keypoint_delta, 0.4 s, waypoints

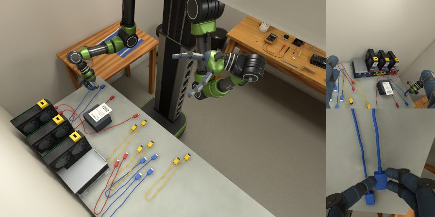R -391 1024 826, -5 100 1, -90 -5 43, 13, tips 0 -15 143, 12 16 146, -12 15 146. L 110 502 482, -91 29 -29, -38 -34 86, 126, tips 0 75 145, 12 -74 147, -12 -74 147. Base. Camera 1934, 6 83 55, 100 -7 0

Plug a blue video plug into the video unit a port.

R520483502420485456442474427t500530483i500473487m500473487 L501500500 B500500500
